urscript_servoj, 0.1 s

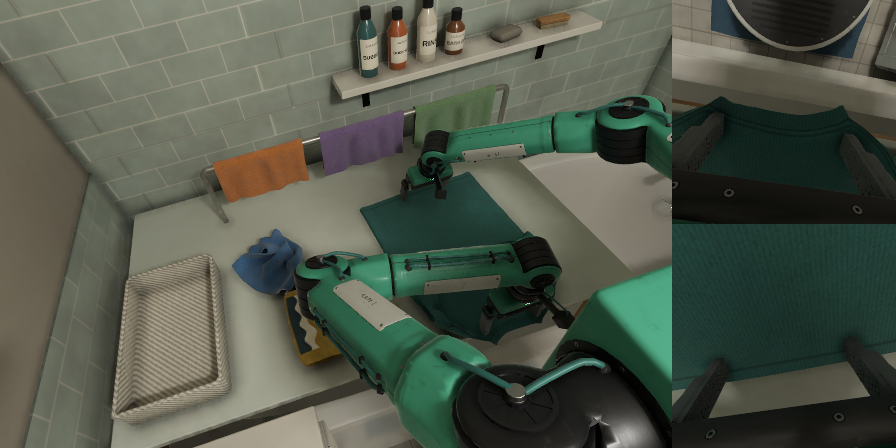R joints 81 2 -108 50 -102 58 -124, 777 1 17, 31 0 -95, 0 100 0, 110. L joints 63 20 -98 122 60 -89 105, 337 3 19, -1 0 -100, 0 100 0, 110. Torso joints 696. Base. Camera 32 381 820, 66 -10 -74, -28 -95 -13
servoj([1.4074, 0.0399, -1.8923, 0.8794, -1.7731, 1.0170, -2.1623]) # right
rq_move(0) # right
servoj([1.1074, 0.3416, -1.7131, 2.1323, 1.0512, -1.5582, 1.8283]) # left
rq_move(0) # left
set_torso([0.696])
set_base([0.000, 0.000, 0.0000])

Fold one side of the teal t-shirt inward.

servoj([1.3955, 0.0154, -1.8845, 0.8156, -1.7611, 1.0133, -2.2048]) # right
servoj([1.1073, 0.3417, -1.7128, 2.1313, 1.0517, -1.5576, 1.8272]) # left
set_base([0.000, 0.000, 0.0004])
